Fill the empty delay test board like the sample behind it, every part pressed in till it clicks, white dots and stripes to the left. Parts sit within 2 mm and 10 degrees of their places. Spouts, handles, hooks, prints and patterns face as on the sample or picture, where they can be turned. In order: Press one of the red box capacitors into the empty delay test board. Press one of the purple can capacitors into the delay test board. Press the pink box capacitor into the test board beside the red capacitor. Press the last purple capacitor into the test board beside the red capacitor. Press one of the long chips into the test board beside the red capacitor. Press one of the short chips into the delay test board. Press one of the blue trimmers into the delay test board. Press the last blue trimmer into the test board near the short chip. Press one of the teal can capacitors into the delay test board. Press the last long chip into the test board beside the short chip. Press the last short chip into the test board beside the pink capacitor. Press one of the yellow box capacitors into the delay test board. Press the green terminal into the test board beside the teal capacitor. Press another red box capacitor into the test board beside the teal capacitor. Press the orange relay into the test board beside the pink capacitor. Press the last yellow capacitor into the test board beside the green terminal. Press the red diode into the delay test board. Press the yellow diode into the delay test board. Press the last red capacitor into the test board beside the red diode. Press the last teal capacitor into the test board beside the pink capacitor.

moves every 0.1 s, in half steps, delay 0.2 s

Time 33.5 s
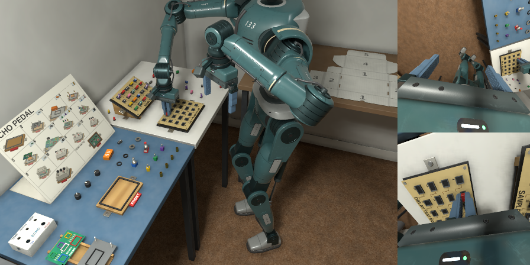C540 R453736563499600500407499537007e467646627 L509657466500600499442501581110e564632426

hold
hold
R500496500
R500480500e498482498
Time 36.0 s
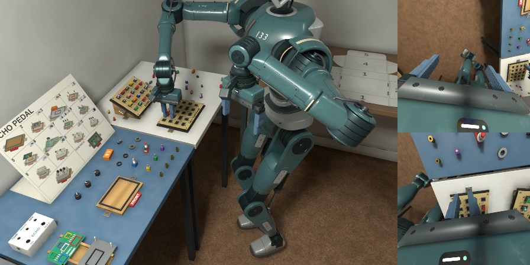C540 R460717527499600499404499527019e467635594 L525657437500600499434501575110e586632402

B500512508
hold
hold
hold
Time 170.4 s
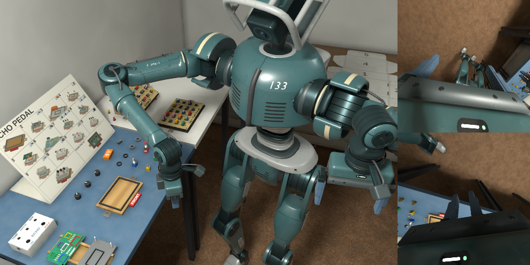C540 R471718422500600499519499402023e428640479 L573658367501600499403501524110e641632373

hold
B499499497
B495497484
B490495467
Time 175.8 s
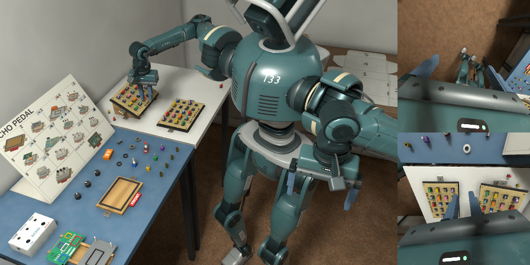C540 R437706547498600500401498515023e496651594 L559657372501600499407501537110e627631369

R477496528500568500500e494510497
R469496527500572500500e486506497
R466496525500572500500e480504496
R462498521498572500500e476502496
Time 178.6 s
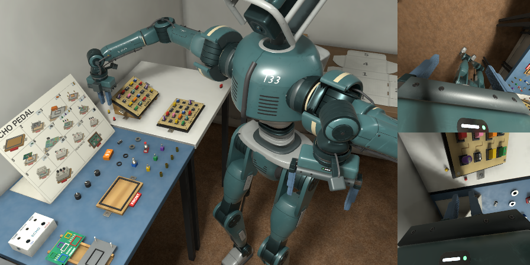C540 R390718558498600500594502467023e461646580 L559657372500600499407501537110e627632369

R504524502
R506550503
R508562503498500498500e485484491
R508562505e479482486
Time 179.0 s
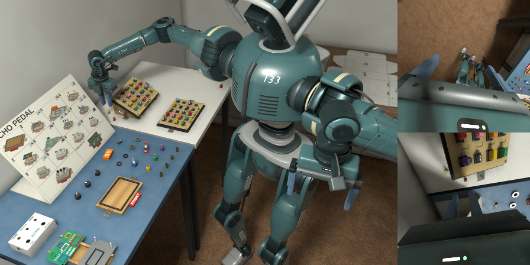C540 R391721559498600500595502468023e461646580 L559657372500600499407501537110e627632369

R508560505e477488484
R508558503498500500500e478494482
R506546501
R502530500
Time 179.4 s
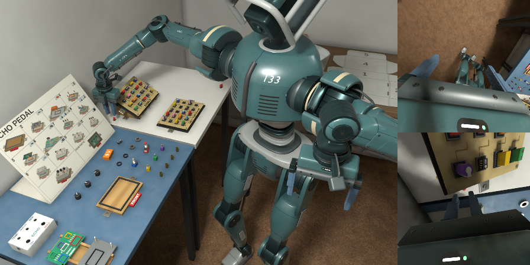C540 R393736560499600499595500467023e455643576 L559657372500600499407501537110e627631369

R500520500
R500514500
R500508498
hold
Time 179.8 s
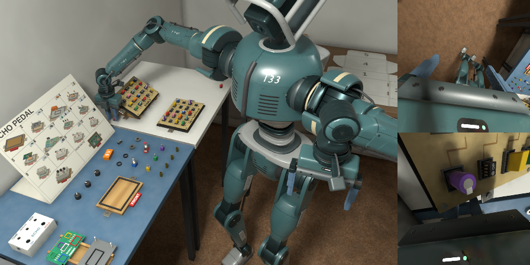C540 R393741560499600499594500467023e453643574 L559657372500600499407501537110e627631369

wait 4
R498498502
hold
hold
hold
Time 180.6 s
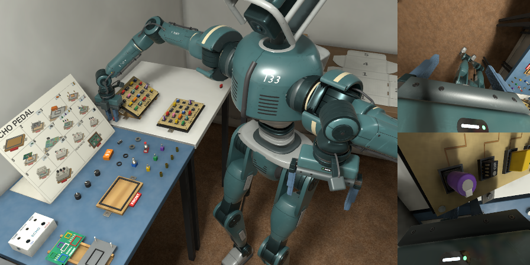C540 R393741560499600499594500467023e453643573 L559657372501600499407501537110e627631369

R500500500500500500476
hold
hold
hold
hold
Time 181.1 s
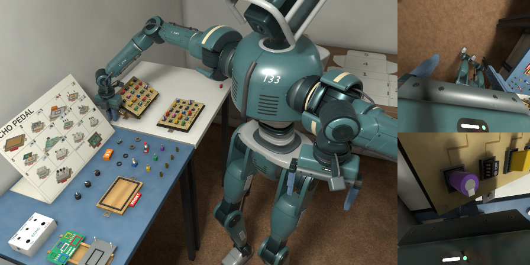C540 R393741560499600498594500467009e453643573 L559657372501600499407501537110e627631369

hold
R500488500
R502468500
R502452500
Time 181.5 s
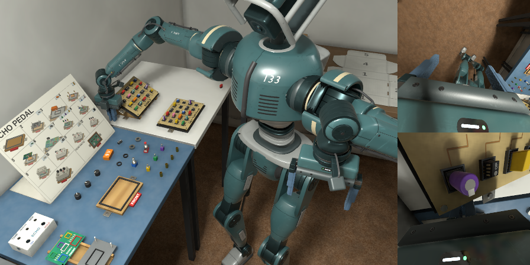C540 R393740560499600499595500467007e453643574 L559657372501600499407501537110e627631369

R500448500
R508442499500500498500
R523432494
R543426496
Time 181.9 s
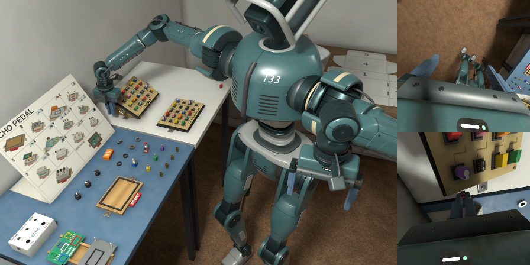C540 R394729559499600498595500467007e459643579 L559657372501600499407501537110e627631369

R564428500500498500500
R579444509
R591462517
R596482523
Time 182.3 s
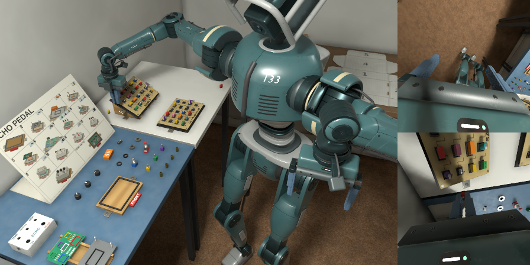C540 R406714560499600499595501468007e474644588 L559657372501600499407501537110e627631369

R600496529500498500500
R598508531
R595516533e599496515
R593524535502498498500e598498509
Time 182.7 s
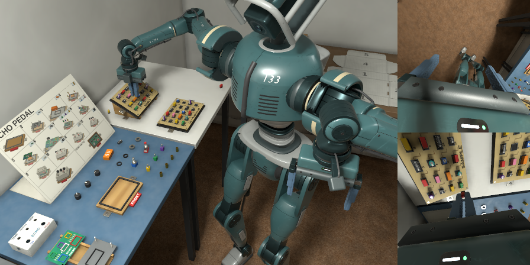C540 R427712565498600499595502469007e495643595 L559657373501600499407501537110e627631369

R593530535e594490503
R591534537e581462497
R589538536500498500500e561434492
R585542536e541420490
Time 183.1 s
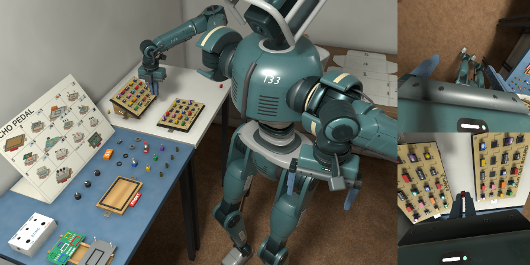C540 R447718573498600500595502470007e514640595 L559657373501600499407501537110e627632369

R581544536e517418488
R569540531e497428490
R552538523502498500500e487454493
R533526515e488478495
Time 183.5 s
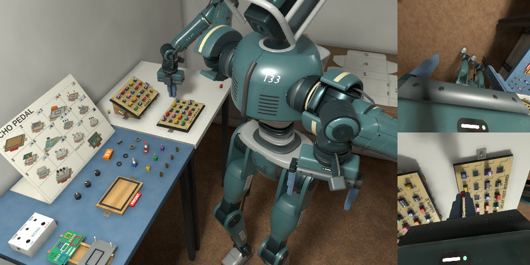C540 R462726579498600500595502470007e520627594 L559657372500600499407501537110e627631369

R513512507500500500500e494492497
hold
R500500500
hold
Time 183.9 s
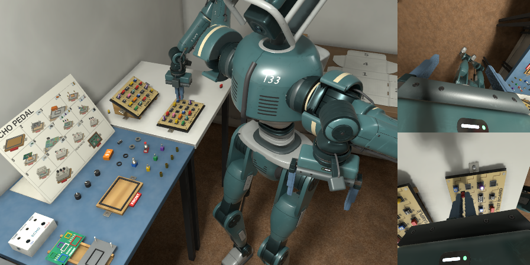C540 R468731582498600500596502471007e518620592 L559657372501600499407501537110e627632369

R506504501500502500500e496496500
R518512500498506498500e486488499
R522516500496508496500e478486500
R512518501e476492502
R502518500e474498502
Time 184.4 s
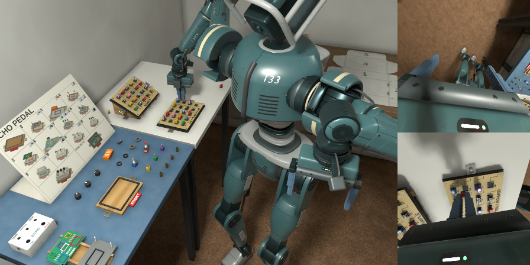C540 R470732582499600499595501468007e517619592 L559657372500600499407501537110e627631369

R500518500e474500502
R500516500e476500502
R500516500e476500502
R500518500e476504502
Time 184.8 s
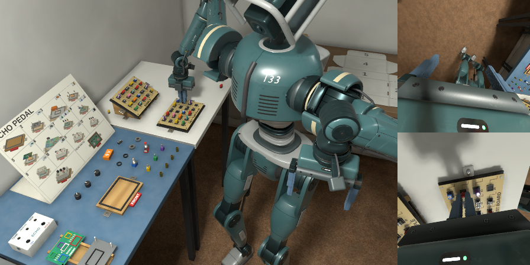C540 R471737582500600498594500467007e510618593 L559657372500600499407501537110e627631369

R500524500e472508501
R500522500e470502499
R500508500e472486495
R500500500e476482494
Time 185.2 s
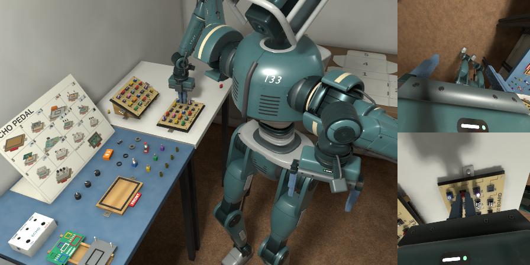C540 R471737581499600500594501467007e505616592 L559658372500600499407501537110e627631369

Re486490497
hold
hold
hold
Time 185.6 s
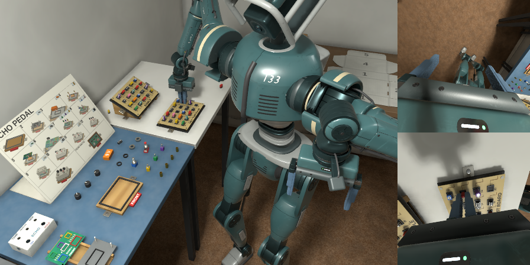C540 R471737582499600499594500467007e502614591 L559658372501600499407501537110e627631369

hold
hold
R502502500
hold
hold
R500500500
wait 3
R500500500500500500512
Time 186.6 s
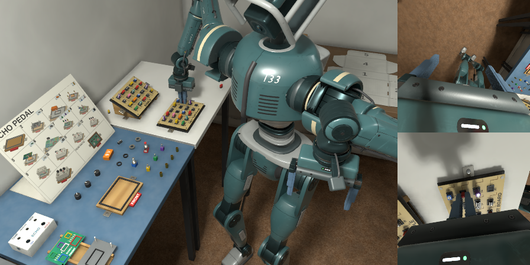C540 R471737582500600499594500467007e502614591 L559657373501600499407501537110e627631369

hold
hold
hold
R498492500500502500500e494490495
R492468497502506500500e485464485
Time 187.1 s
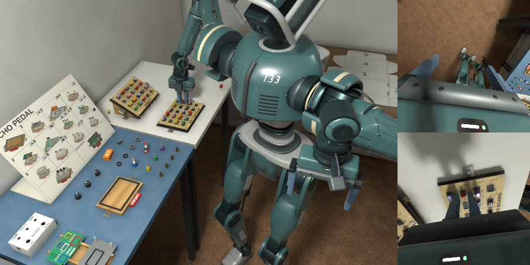C540 R471737582500600499594500467019e502614591 L559657372501600499407501537110e627631369

R478446494504512500500e472442473
R455432492504516498500e479444472
R432428492504518498500
R415432488504518498500
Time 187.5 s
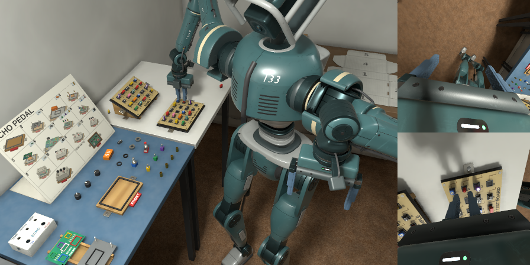C540 R468728581500600501592501461019e498605587 L559657372500600499407501537110e627631369

R405442487504520498500
R399452487504520496500
R395460486504520496500e450518499
R393466486506518499500e444526501
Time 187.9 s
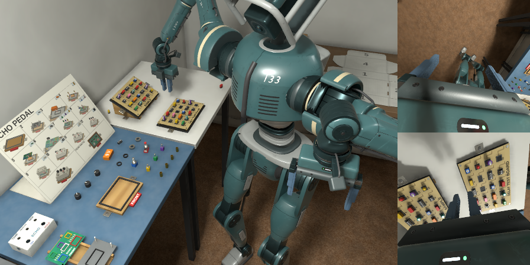C540 R450714579502600504586501449019e493602584 L559657372500600499407501537110e627631369

R393472486506518499500
R393478488504518496500
R393484488504520496500
R391490488504520498500
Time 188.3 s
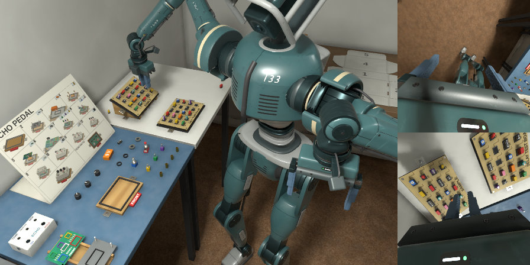C540 R427707577505600508578501437019e479609583 L559657372500600499407501537110e627631369

R390498490504518498500
R392506490504518496500
R394518492504518496500
R400532495504518496500
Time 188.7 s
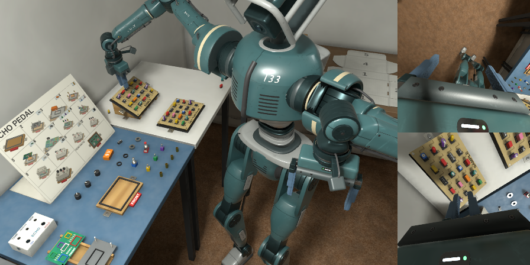C540 R403705574509599510569501427019e462623579 L559657372500600499407501537110e627631369

R414544498506516497500
R436558500504514496500
R460566500504512498500
R486568505
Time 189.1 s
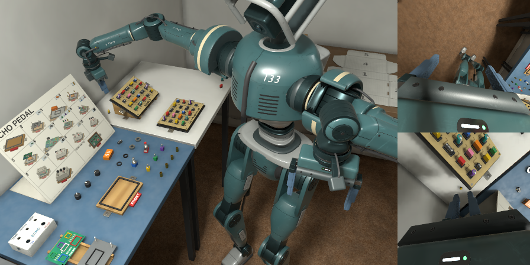C540 R383712573514598511558500419019e447649566 L559657373500600499407501537110e627631369

R503566510
R511566513
R509558509502500500500
R506534505
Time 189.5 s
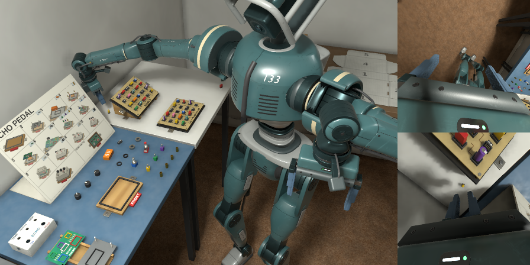C540 R380726574515598511555501416019e445657561 L559657372500600499407501537110e627631369

hold
hold
hold
hold
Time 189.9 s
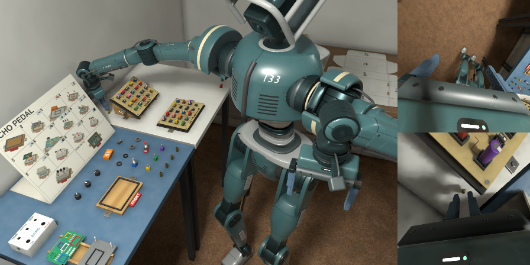C540 R381733575515598512555502416019e445659560 L559657372500600499407501537110e627631369

R502516502
R504530504498500498500
R504532502
R500522498
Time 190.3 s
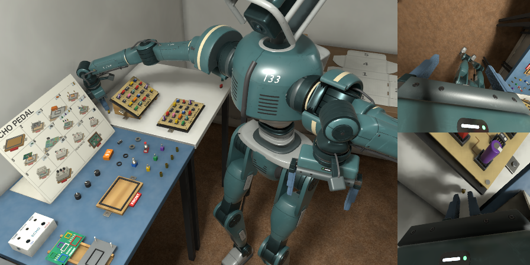C540 R382735575515598512555502416019e444661557 L559657372500600499407501537110e627631369

R500510500
hold
hold
hold
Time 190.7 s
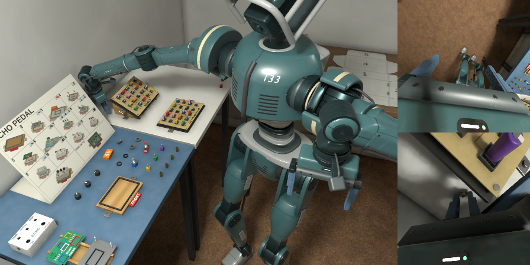C540 R382738575516598511555501416019e443663555 L559657372501600499407501537110e627631369

R500500498500500500480
hold
R500500500
hold
hold
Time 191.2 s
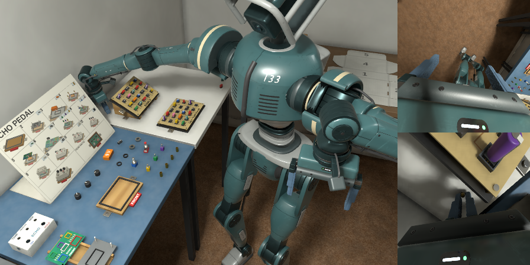C540 R382738575516598511555501416008e443663555 L559657372501600499407501537110e627631369

hold
R498484500
R498452500
R498428502
R500420502
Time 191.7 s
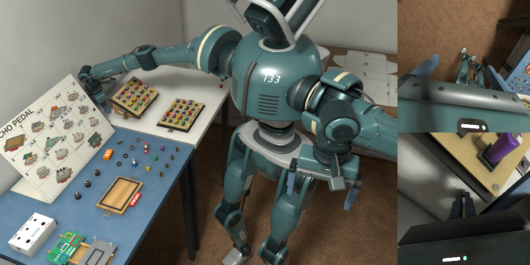C540 R381736575516598511555501416008e444660558 L559657372501600499407501537110e627631369

R500424500
R500424500
R510428501500490502500
R528434505500474502500
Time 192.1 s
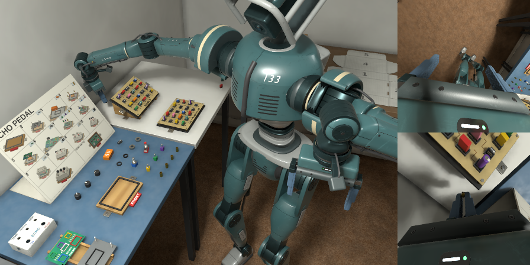C540 R382719575516598512555501416008e446651565 L559657372501600499407501537110e627631369

R552446507500458500500
R572460505498446498500e558384548
R584474506498440498500
R590488506498438498500
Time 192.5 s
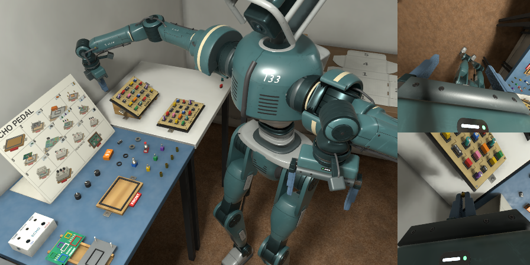C540 R390707576512598516573502431008e456631576 L559657373501600499407501537110e627631369

R592498509500436498500
R592504507500436498500
R590510506500438498500e567444514
R588514506500438500500e565456512
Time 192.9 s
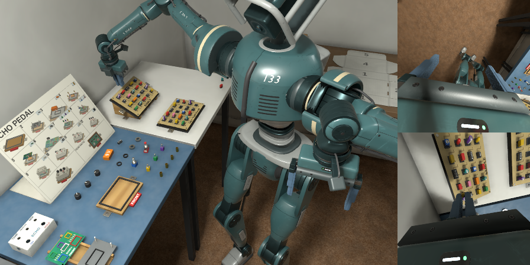C540 R409705578505598520596501471008e470611580 L559657372501600499407501537110e627631369

R586518506500436500500
R586520504500436498500
R586524506502438498500
R586526506502438498500
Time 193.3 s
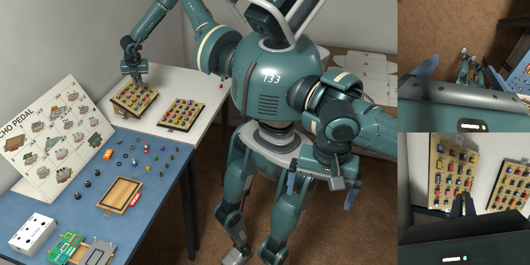C540 R429708579495598521598501518008e483602582 L559657373501600499407501537110e627631369

R584526504500438498500e544480500
R584528504500438498500
R582530502500438500500
R584532502502438500500
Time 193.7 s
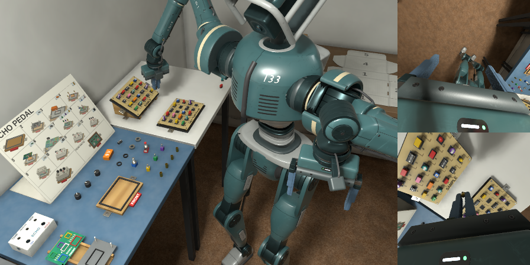C540 R447714579487598518580500560008e493597581 L559657372501600499407501537110e627631369

R584532502502438500500
R584534500500436498500
R583536498500436498500
R581538497500436498500
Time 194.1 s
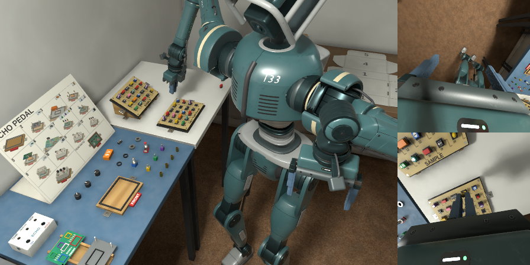C540 R465721579479597510545500589008e505599584 L559657373501600499407501537110e627631369

R571534497500442498500e539522510
R554530499500452498500e521518508
R534522499500466498500
R514512499
